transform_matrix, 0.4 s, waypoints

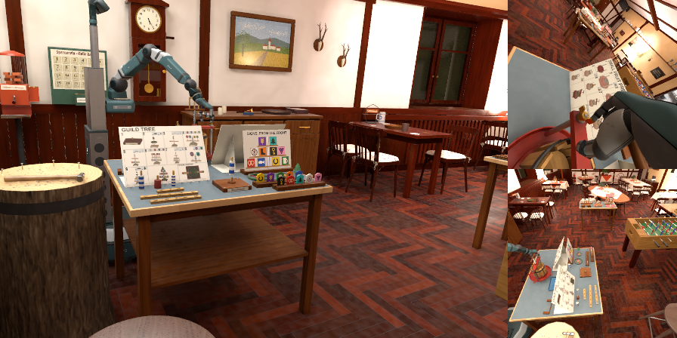R 472 -544 1024, -9 -8 -99, 71 -70 -1, 25, tips 15 22 125, 14 79 126, 7 43 74. Base. Camera -415 -2667 1311, 49 84 -25, 87 -49 5
matrix: 0.695 0.714 -0.088 0.472 0.709 -0.700 -0.081 -0.544 -0.119 -0.007 -0.993 1.024; gripper: 0.025; thumb: 0.015 0.022 0.125; index: 0.014 0.079 0.126; middle: 0.007 0.043 0.074
base: 0.000 0.000 0.000

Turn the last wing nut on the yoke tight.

matrix: 0.682 0.726 -0.091 0.470 0.722 -0.688 -0.076 -0.520 -0.117 -0.014 -0.993 1.023; gripper: 0.013; thumb: 0.015 0.021 0.125; index: 0.015 0.068 0.125; middle: 0.007 0.043 0.073
base: 0.000 0.000 -0.002
